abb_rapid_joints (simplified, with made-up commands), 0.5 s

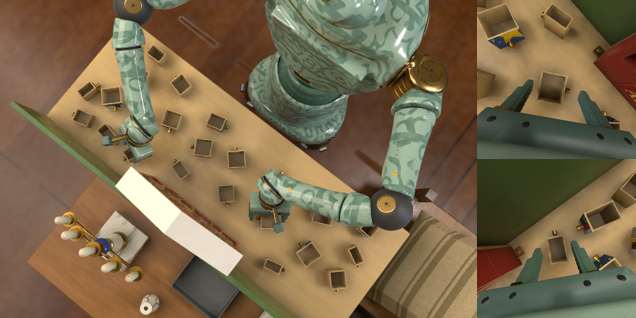R joints 108 34 -120 82 91 -67 99, 651 -266 62, 39 -16 -91, -39 -92 -1, 53. L joints 113 25 -126 102 93 -80 141, 556 177 57, 34 24 -91, 57 -82 0, 83. Torso joints 255. Base. Camera 569 84 1335, -8 -6 -100, -62 79 0
T_ROB_R: MoveAbsJ [107.9,34.3,-120.2,82.4,91.1,-67.3,99.0], v10, fine, tool0;
T_ROB_R: g_MoveTo 52.5;
T_ROB_L: MoveAbsJ [113.0,25.0,-125.5,101.7,92.8,-80.3,141.3], v10, fine, tool0;
T_ROB_L: g_MoveTo 82.9;
Set_torso [255.1];
Set_base [0.0,0.0,0.0];

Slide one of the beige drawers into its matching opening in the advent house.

T_ROB_R: MoveAbsJ [103.5,33.0,-120.0,78.7,87.6,-63.6,98.2], v80, fine, tool0;
T_ROB_L: MoveAbsJ [108.2,24.3,-126.2,98.2,87.9,-77.8,141.1], v80, fine, tool0;
Set_base [-0.1,0.0,0.0];
